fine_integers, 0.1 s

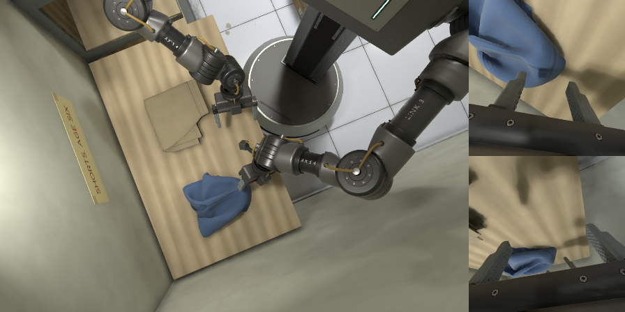R 425 -86 95, 36 36 -86, -70 71 1, 110. L 579 62 75, 50 2 -86, -74 52 -42, 60. Base. Camera 597 12 1226, -6 -4 -100, -54 84 0
42466,-8646,9547,-10033,24387,2822,11000,57852,6204,7529,-13054,23104,-3294,6027,0,0,0

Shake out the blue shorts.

42468,-8652,9545,-10032,24388,2823,11000,58114,5998,6311,-13043,23111,-3297,6027,13,0,0
